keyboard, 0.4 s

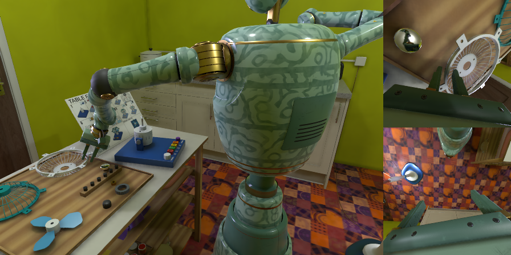R 528 172 1195, -1 100 0, -99 -1 13, 110. L -450 527 920, -45 89 -12, -86 -46 -22, 25. Base. Camera 573, 0 38 92, 100 0 0

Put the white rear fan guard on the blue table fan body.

L> a1 f2 x25
